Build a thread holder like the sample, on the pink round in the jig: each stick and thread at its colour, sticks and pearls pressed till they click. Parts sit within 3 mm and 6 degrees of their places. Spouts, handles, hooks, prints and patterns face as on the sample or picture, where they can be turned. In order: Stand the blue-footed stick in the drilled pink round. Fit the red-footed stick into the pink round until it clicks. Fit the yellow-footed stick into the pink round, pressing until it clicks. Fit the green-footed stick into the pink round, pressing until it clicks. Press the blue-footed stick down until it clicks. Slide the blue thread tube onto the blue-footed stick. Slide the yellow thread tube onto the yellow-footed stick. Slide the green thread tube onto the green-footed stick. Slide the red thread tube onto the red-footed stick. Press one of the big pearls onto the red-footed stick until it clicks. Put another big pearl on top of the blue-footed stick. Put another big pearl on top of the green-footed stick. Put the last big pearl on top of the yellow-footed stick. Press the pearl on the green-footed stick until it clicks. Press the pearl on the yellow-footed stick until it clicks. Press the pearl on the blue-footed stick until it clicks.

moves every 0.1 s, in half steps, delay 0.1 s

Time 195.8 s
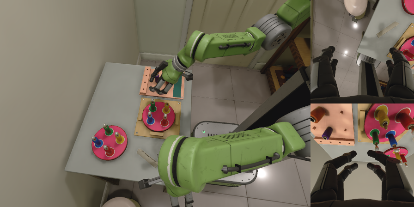C559 R501641359446584506493503400025t518479646i518521647m482520646r482481646e604598384 L513634266501600500473500596127t518574647i518426647m482426647r482574647e585588285

R545518584497536495500
R545522584497536495500
R546522582498536497500
R546524582499538496500
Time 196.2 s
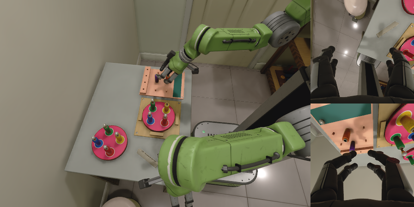C559 R511646379453586519465501406025t518479646i518521647m482520646r482480646e615598389 L513634266501600500473500596127t518574647i518426647m482426647r482574647e585588285

R546526582498538494500
R545530581497536495500
R544538576498536497500
R538548564498534497500
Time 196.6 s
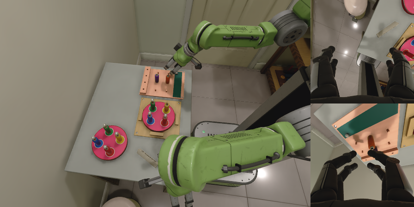C559 R521652397463588528441501419025t518479646i518521647m482520646r482480646e621597389 L513634266501600500473500596127t518574647i518426647m482426647r482574647e585588285

R530554550496532498500
R519548531496530498500
R510536515497528500500
R505520507499516498500
